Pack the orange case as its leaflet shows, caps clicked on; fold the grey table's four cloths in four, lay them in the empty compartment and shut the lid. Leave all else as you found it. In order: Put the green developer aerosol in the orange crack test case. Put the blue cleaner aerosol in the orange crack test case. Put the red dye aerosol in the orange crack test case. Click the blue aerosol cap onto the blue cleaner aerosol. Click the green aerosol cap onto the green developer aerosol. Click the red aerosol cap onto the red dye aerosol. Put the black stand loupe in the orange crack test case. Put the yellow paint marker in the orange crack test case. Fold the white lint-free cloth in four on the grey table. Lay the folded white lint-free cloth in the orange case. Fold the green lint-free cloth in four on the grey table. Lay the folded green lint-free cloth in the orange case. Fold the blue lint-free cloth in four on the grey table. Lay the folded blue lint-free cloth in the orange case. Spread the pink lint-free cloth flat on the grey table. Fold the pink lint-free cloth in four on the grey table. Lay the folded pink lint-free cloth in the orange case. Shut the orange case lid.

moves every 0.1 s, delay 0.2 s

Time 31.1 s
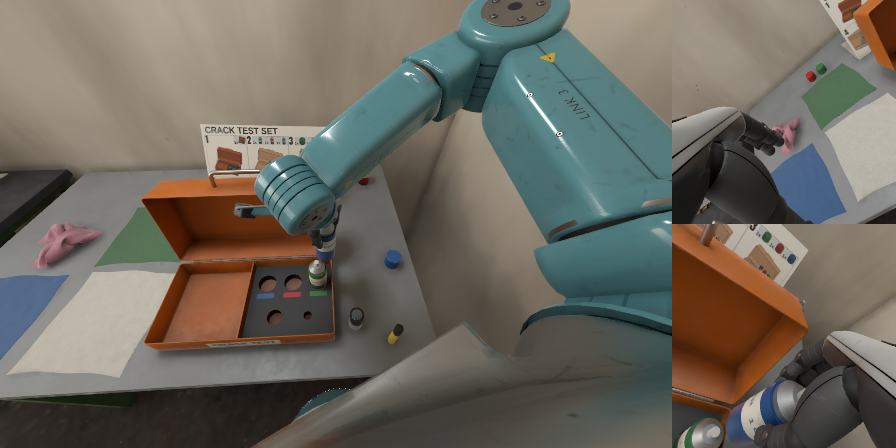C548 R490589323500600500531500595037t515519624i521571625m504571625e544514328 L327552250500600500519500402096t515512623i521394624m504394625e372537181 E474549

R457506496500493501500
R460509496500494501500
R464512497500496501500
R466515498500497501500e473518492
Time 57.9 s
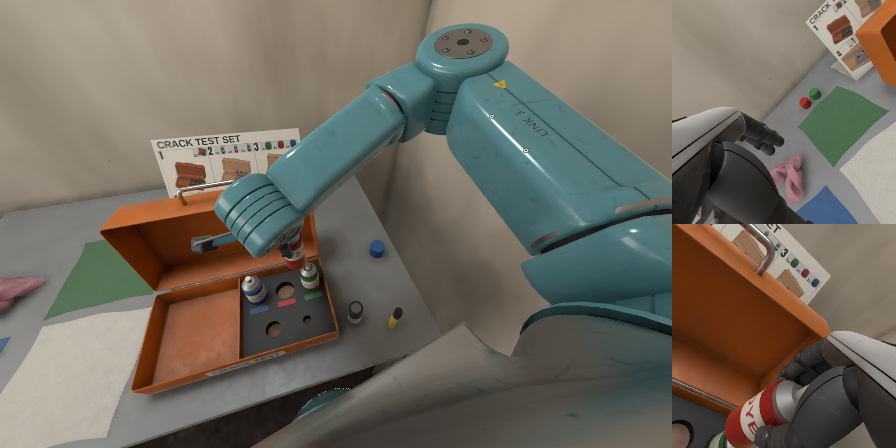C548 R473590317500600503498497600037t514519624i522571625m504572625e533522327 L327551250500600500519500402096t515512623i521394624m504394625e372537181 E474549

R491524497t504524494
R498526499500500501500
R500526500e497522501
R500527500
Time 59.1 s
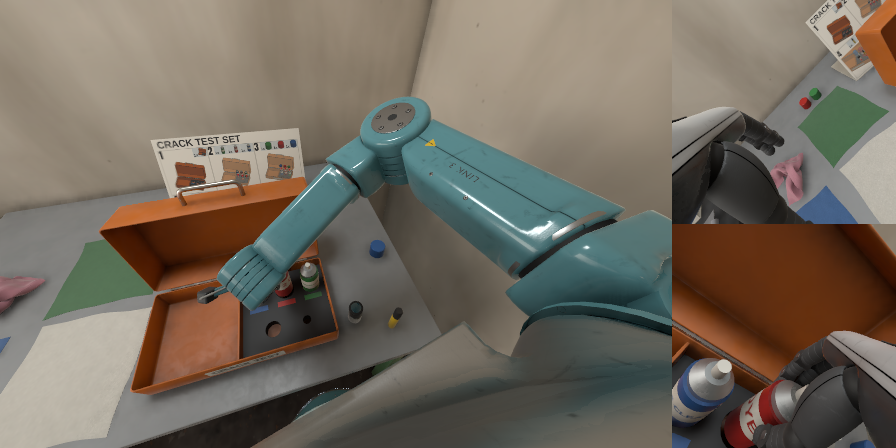C548 R464617314500600503493497600037t516519624i522571625m504571625e521540325 L327551250500600500519500402096t515512623i521394624m504394625e372537181 E474549

hold
hold
hold
R501500501
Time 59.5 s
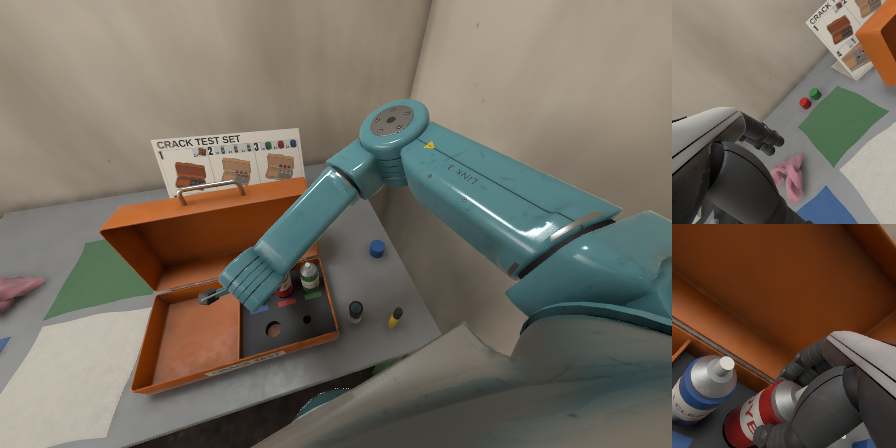C548 R464617314500600503493497600037t515519625i522571625m504571625e521541325 L327551250500600500519500402096t515512623i521394624m504394625e372537181 E474549

R501501501
R501502501
R500505500
R500507500
R500508500
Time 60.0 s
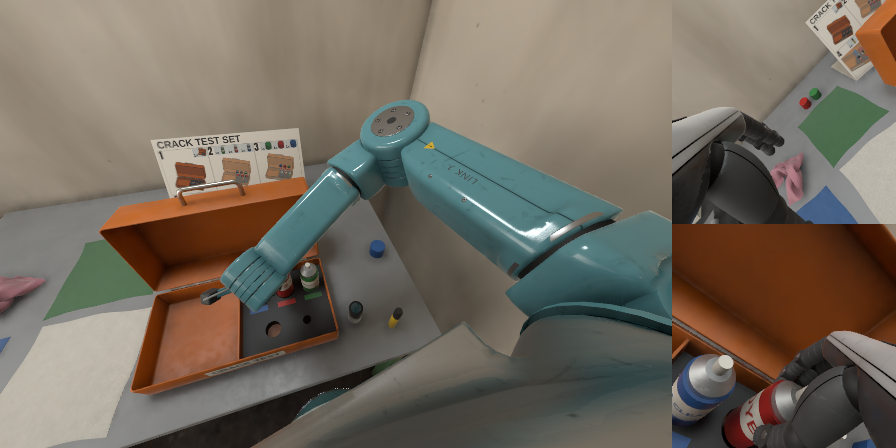C548 R465618315500600503493497600037t515519625i522571625m504571625e521541325 L327551250500600500519500402096t515512623i521394624m504394625e372537181 E474549

R500508500
R500508500
R500508500
R500506500
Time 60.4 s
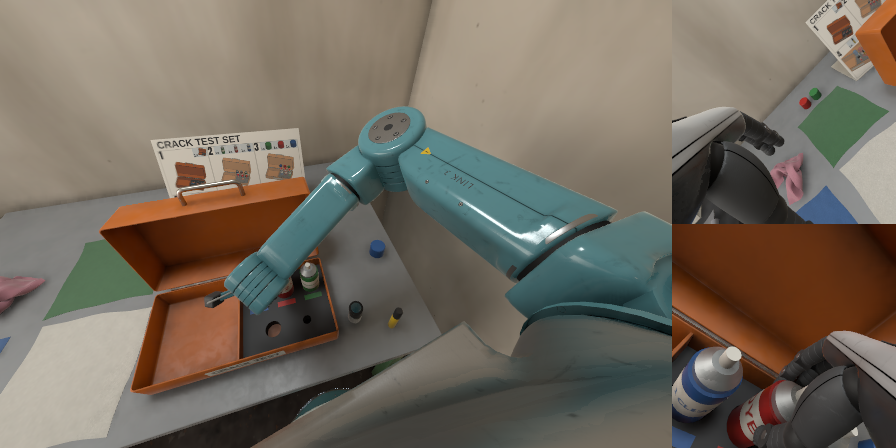C548 R465622314500600503493497600037t515519625i522571625m504571625e521543324 L327551250500600500519500402096t515512623i521394624m504394625e372537181 E474549

R500504500
hold
hold
R500501500t501518496i499489497m500494498
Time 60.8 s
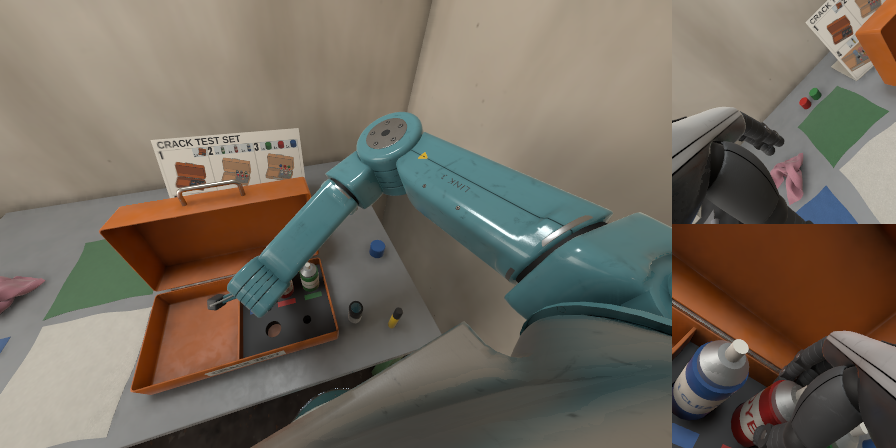C548 R465624315500600503493497600037t515519625i522571625m504571625e520544324 L327551250500600500519500402096t515512623i521394624m504394625e372537181 E474549

Rt500506499i500496499m500498499
Rt500499500i500501500m500501500
Rt500499500i500501500m500501500
Rt500499500i500502500m500502500
Rt500498500i500502500m500503500
Rt500495500i500506500m500506500
Rt500491500i500511500m500511500
Rt500490500i499512500m500512500
Rt500494500
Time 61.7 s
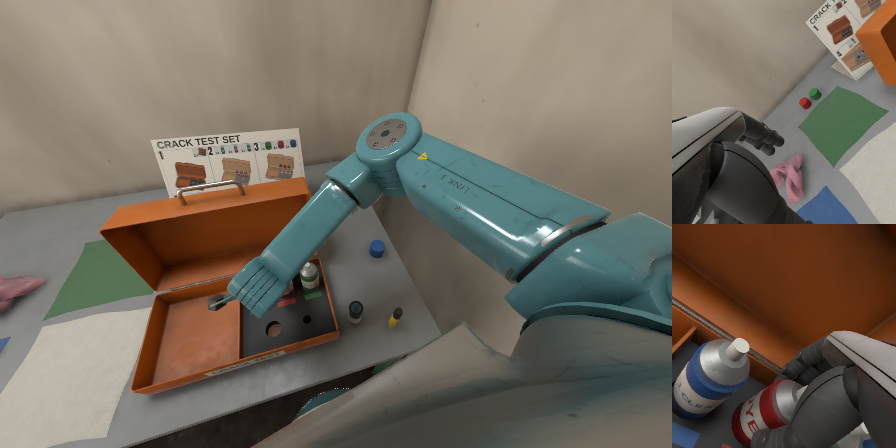C548 R465624315500600503493497600048t515514625i522577625m504577625e520545324 L327551250500600500519500402096t515512623i521394624m504394625e372537181 E474549

hold
hold
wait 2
R500493500
R500484500499500500500
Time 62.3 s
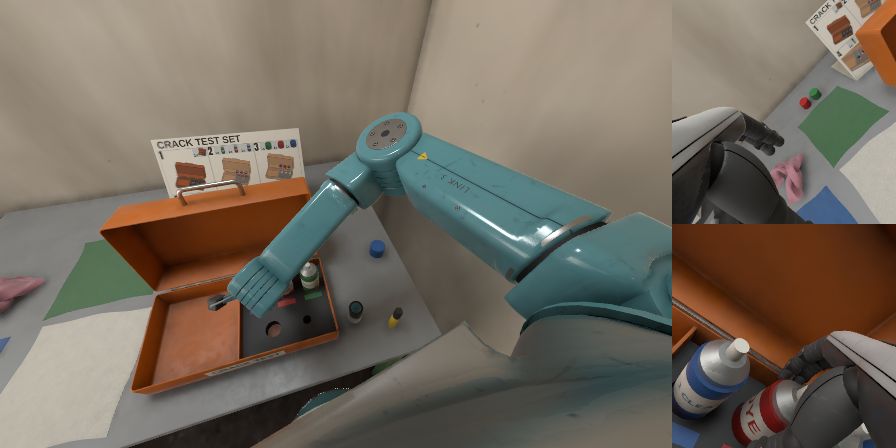C548 R465624315500600503493497600066t515506625i521587625m504588625e520545324 L327551250500600500519500402096t515512623i521394624m504394625e372537181 E474549

R500475500
R501469501499500500500
R505465502498500500500
R511466504498500499500
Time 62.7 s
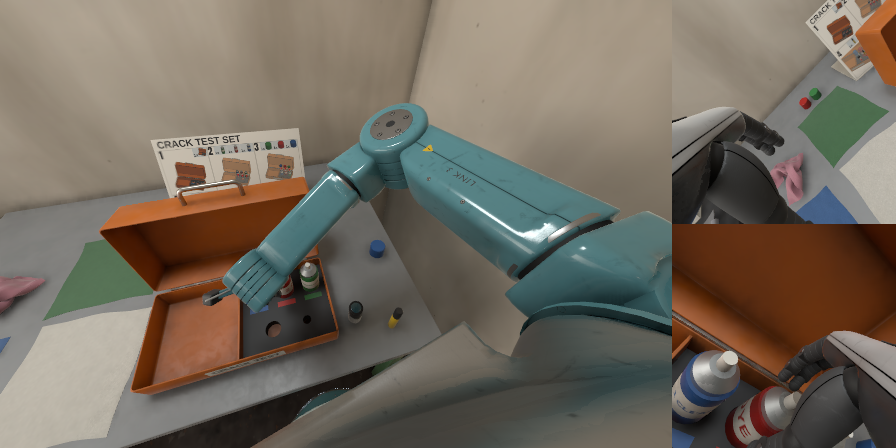C548 R465618314500600502493498600066t515506625i521587625m504588625e521541325 L327551250500600500519500402096t515512623i521394624m504394625e372537181 E474549

R525474509499502499500
R538484513499505500500
R546492515499506500500
R548498516500505500500
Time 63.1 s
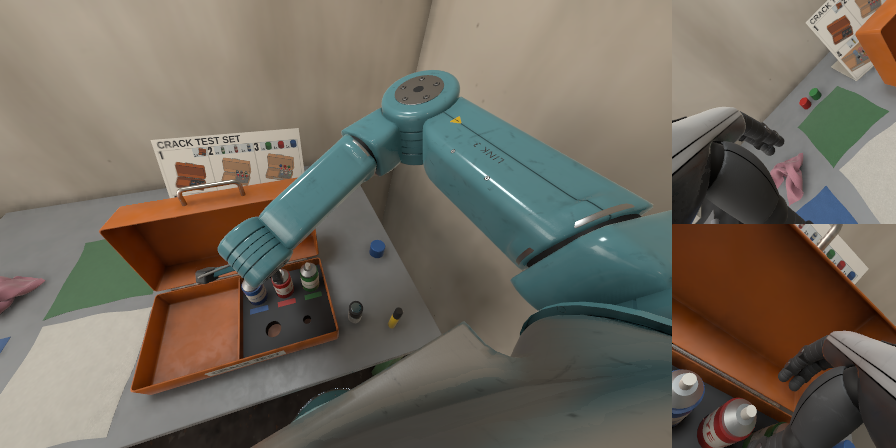C548 R470605316500600501494499600066t515506625i521587625m504588625e529532328 L327551250500600500519500402096t515512623i521394624m504394625e372537181 E474549

R547500516500505499500
R547500517500505499500
R546502519500504499500
R544504520
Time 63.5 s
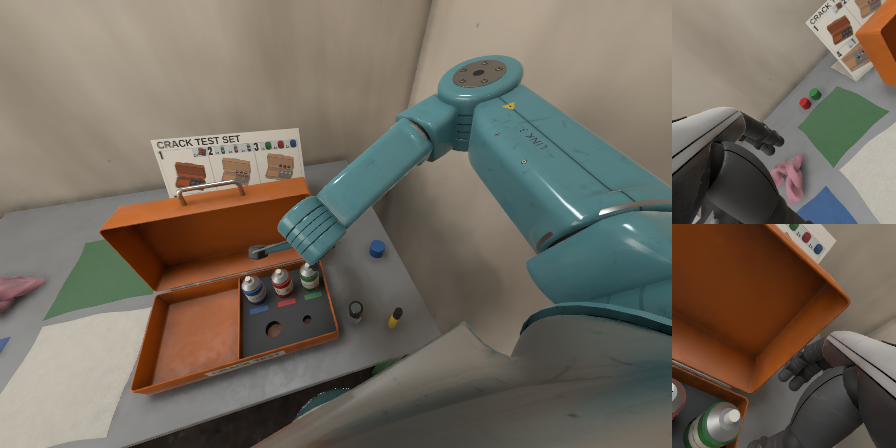C548 R490603323500600500502500600066t515506625i521587625m504588625e549529331 L327551250500600500519500402096t515512623i521394624m504394625e372537181 E474549

R540506523
R537508526500498500500
R535510528500497500500
R535511528500497500500
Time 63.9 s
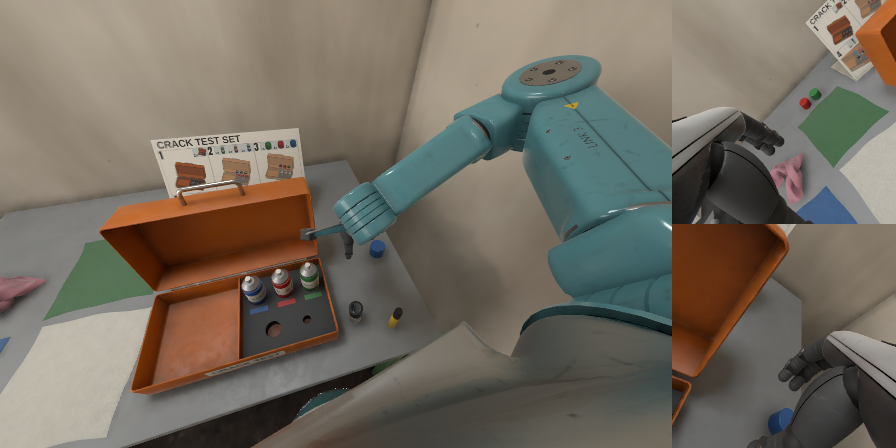C548 R508604332500600500505500600066t515506625i521587625m504588625e571529329 L327551250500600500519500402096t515512623i521394624m504394625e372537181 E474549

R533514527500496500500e541512480
R531519525501496500500e533515481
R523525518e521517487
R514528511e509518494
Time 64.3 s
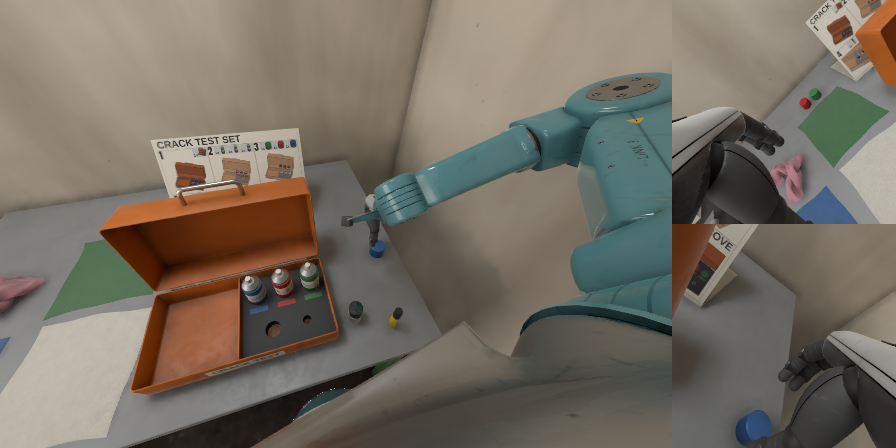C548 R523609343500600499500501600066t515506625i521587625m504588625e590532322 L327551250500600500519500402096t515512623i521394624m504394625e372537181 E474549

R506530505500500500500e499518500
R501529502
R499523500
R500517499
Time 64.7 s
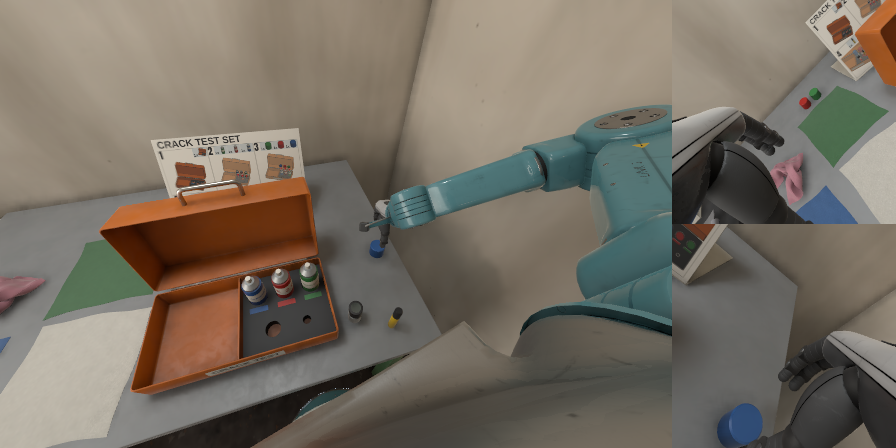C548 R530621349500600500498500600066t515506625i521587625m504588625e596540319 L327551250500600500519500402096t515512623i521394624m504394625e372537181 E474549

R500509499
R500503500
hold
hold
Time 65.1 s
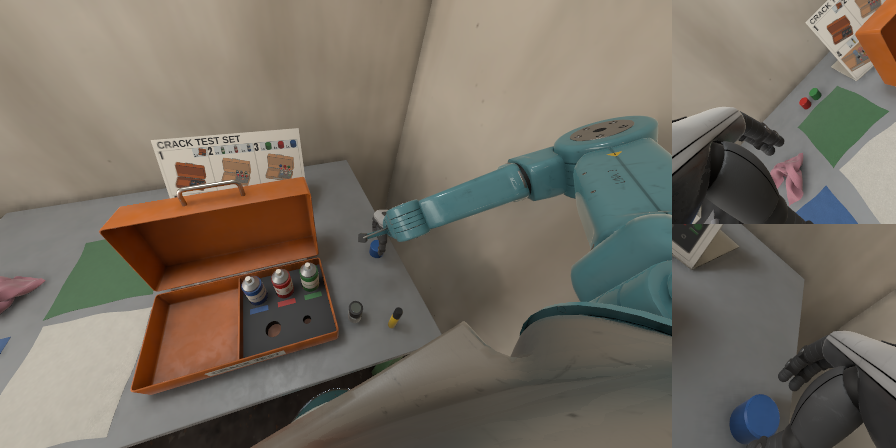C548 R529628349500600500498500600066t515506625i521587625m504588625e593543320 L327551250500600500519500402096t515512623i521394624m504394625e372537181 E474549

R500503500
R500507500
R500511500
R500514500
R500515500
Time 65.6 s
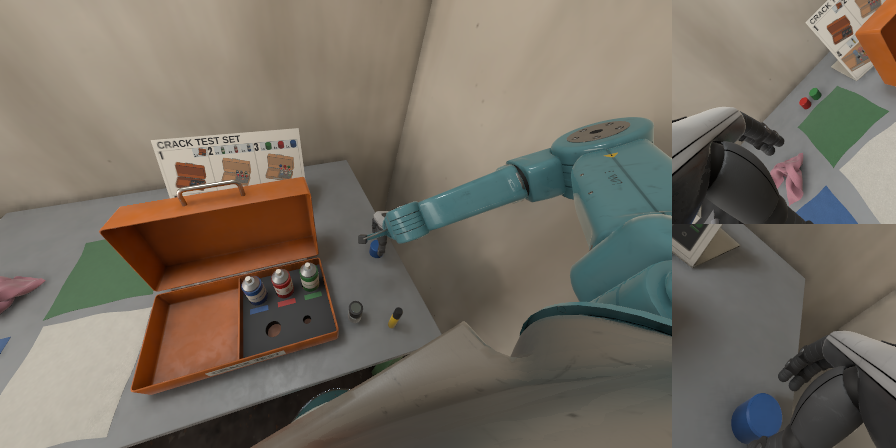C548 R529630349500600500498500600066t515506625i521587625m504588625e593544320 L327552250500600500519500402096t515512623i521394624m504394625e372537181 E474549

R499515499
R499512499
R500509500
hold
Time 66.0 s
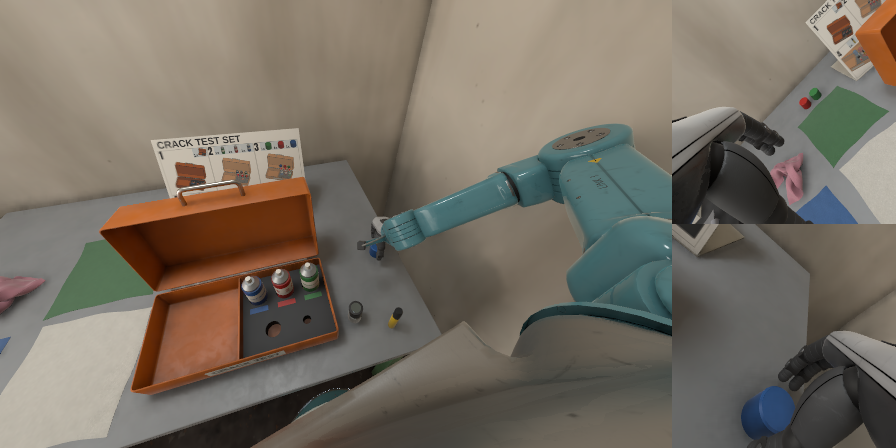C548 R529636349500600500498500600066t515506625i521587625m504588625e591547321 L327552250500600500519500402096t515512623i521394624m504394625e372537181 E474549

hold
hold
Rt500505500i500495500m501495500
hold
Ri500495500m500495500
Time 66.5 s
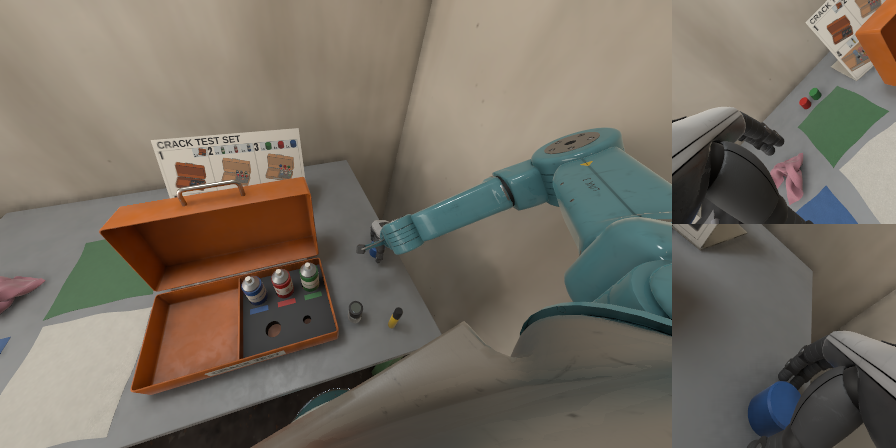C548 R529638349500600500498500600066t515506625i521587625m504588625e590548321 L327552250500600500519500402096t515512623i521394624m504394625e372537181 E474549

Rt500504500i500495500m500495500
Rt500504500i500495500m500495500
Rt500504500i500495500m500495500
Rt500504500i500495500m500495500
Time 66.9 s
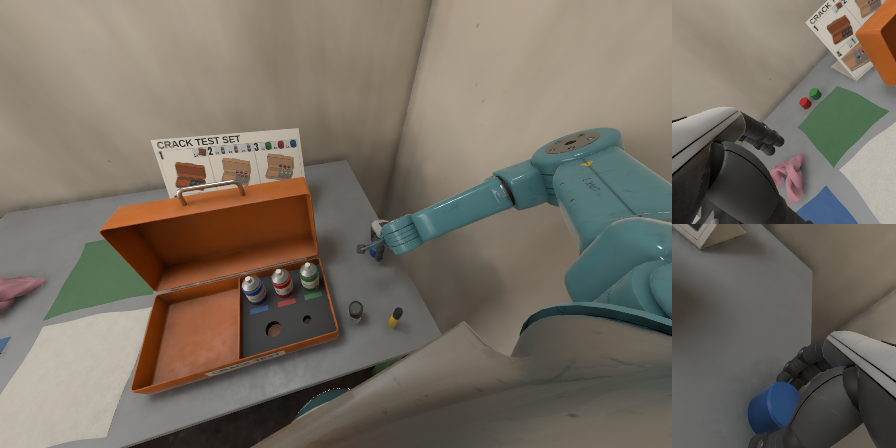C548 R529638349500600500498500600055t515511625i521581625m504582625e590548321 L327552250500600500519500402096t515512623i521394624m504394625e372537181 E474549

Rt500504500i500495500m500495500
Rt500504500i500495500m500495500
Rt500504500i500495500m500495500
Rt499500500i500495500m500495500
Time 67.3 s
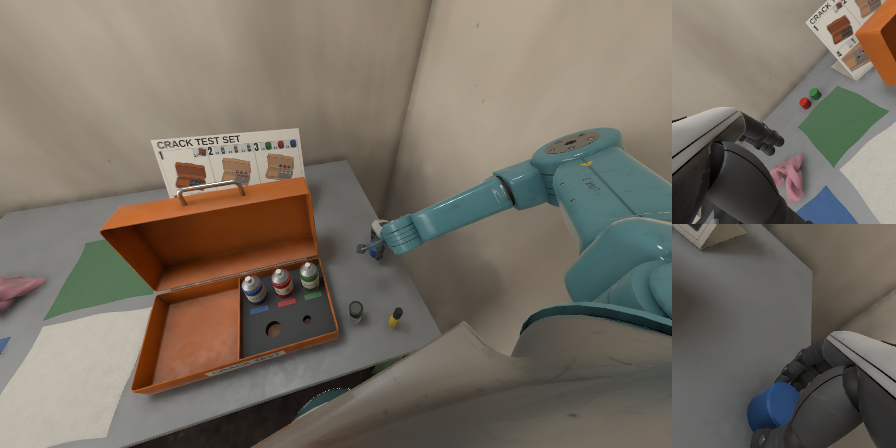C548 R529638349500600500498500600044t516516625i521575625m504575625e590548321 L327552250500600500519500402096t515512623i521394624m504394625e372537181 E474549

Rt500506499i500497499m500498499
Rt501519496i500490497m500495498
Rt503531491i500484495m500492497
Rt503533490i499481495m500490497
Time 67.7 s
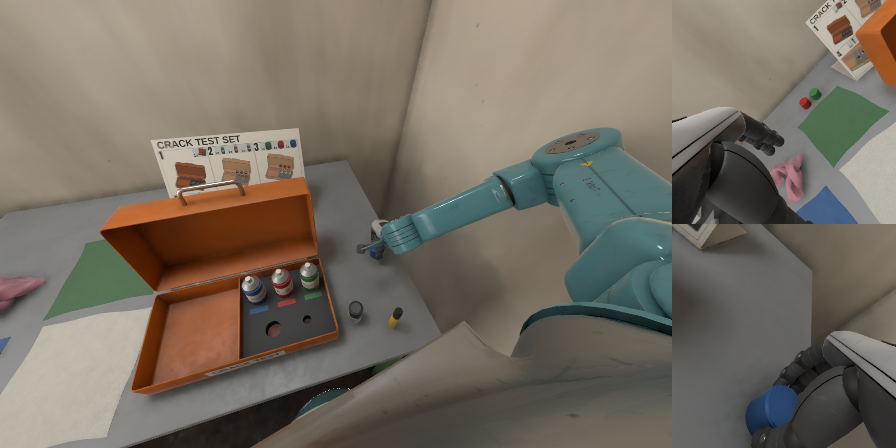C548 R529638349500600500498500600039t515516625i521570625m504571626e590548321 L327552250500600500519500402096t515512623i521394624m504394625e372537181 E474549

Rt502532490i499480494m500488496
Ri499479494
Rm501488496
hold
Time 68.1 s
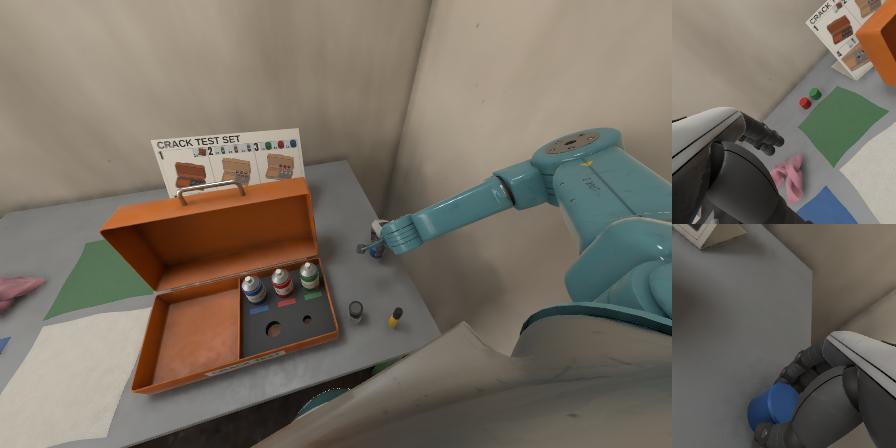C548 R529638349500600500498500600034t516521624i521570625m504571625e590548321 L327552250500600500519500402096t515512623i521394624m504394625e372537181 E474549

hold
R500494500
R500487500
R500480500
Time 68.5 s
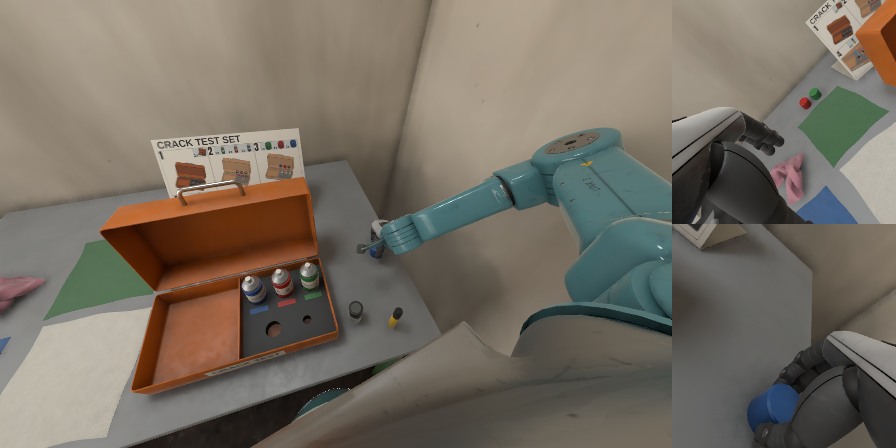C548 R529638349500600500498500600034t516521624i521569625m504571625e590548321 L327552250500600500519500402096t515512623i521394624m504394625e372537181 E474549

R500475500
R499470500e507485497
R498468498
R492468493500501500500
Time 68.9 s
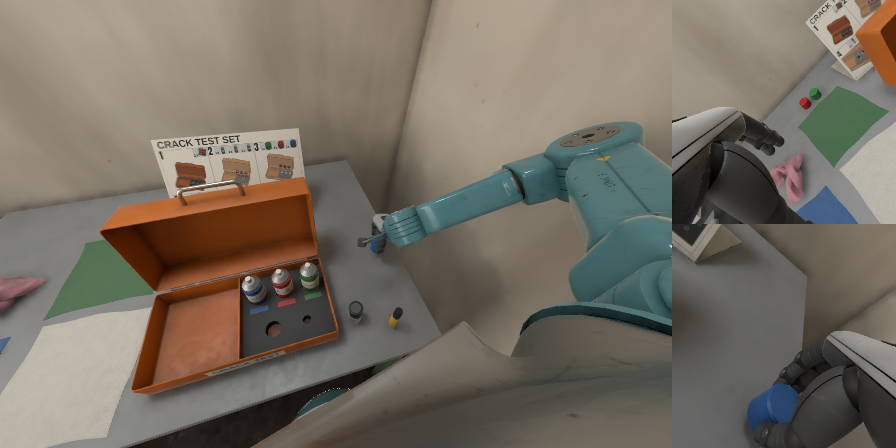C548 R529630349500600500498500600034t516521624i521569625m504571625e593545320 L327552250500600500519500402096t515512623i521394624m504394625e372537181 E474549

R486469489500502500500
R478472483500503499500
R473475478500504499500
R470477476500504500500
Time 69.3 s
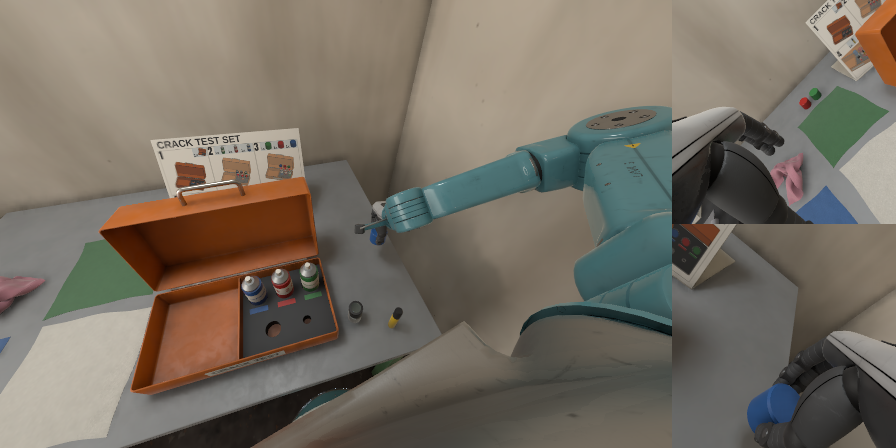C548 R526617346500600500500500600034t515521624i521569625m504571625e594539320 L327551250500600500519500402096t515512623i521394624m504394625e372537181 E474549

R470478476500504500500e464489517
R470479476500504500500
R469480476499504500500
R466483478
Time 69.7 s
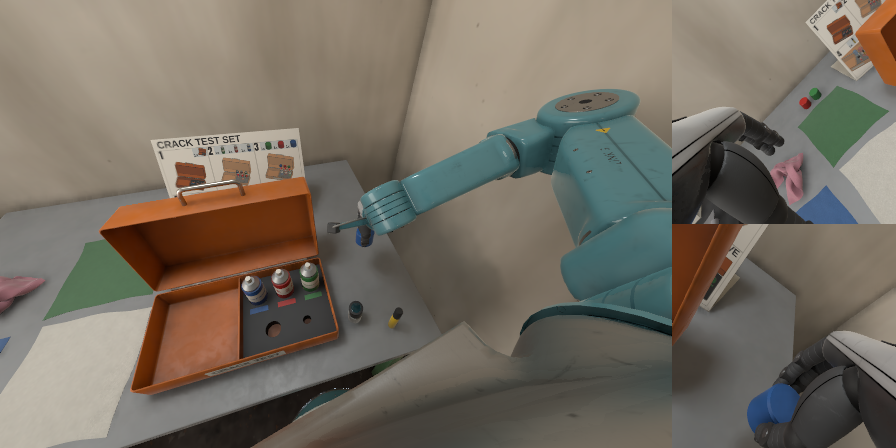C548 R514607336500600501506499600034t515521624i521569625m504571625e581536326 L327551250500600500519500402096t515512623i521394624m504394625e372537181 E474549

R463488481500500500500
R461494484500498500500
R459498485500496500500
R458499486500495500500
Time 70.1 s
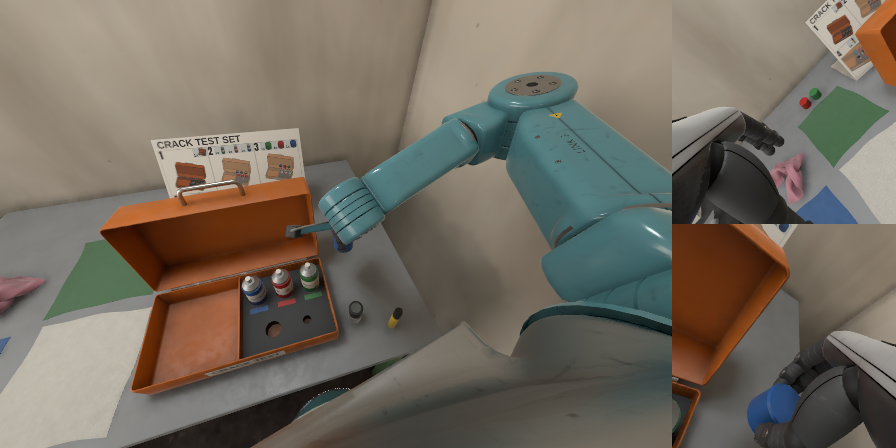C548 R500599327500600500509500600034t515521624i521569625m504571625e562533331 L327551250500600500519500402096t515512623i521394624m504394625e372537181 E474549

R458500486500495500500
R458500486500495500500
R458500487500495500500
R458500487500495501500
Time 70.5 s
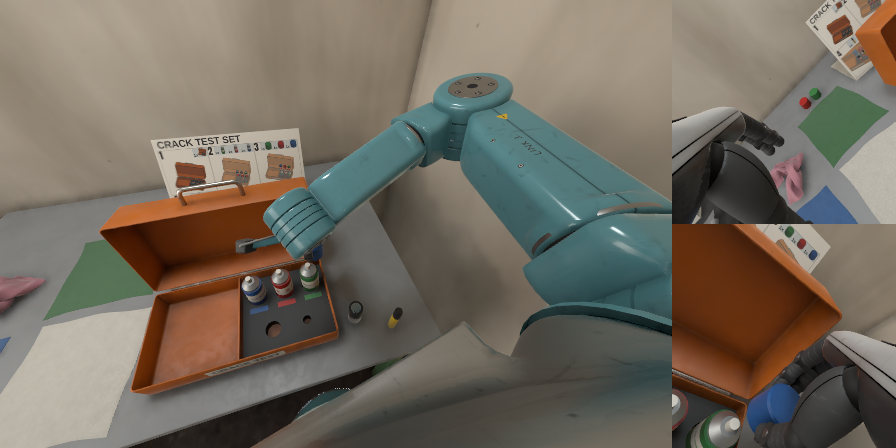C548 R483599321500600500503500600034t515521624i521569625m504571625e543534331 L327551250500600500519500402096t515512623i521394624m504394625e372537181 E474549

R458499486500496501500
R458499486500496501500
R459500487500495500500
R465503489500496500500
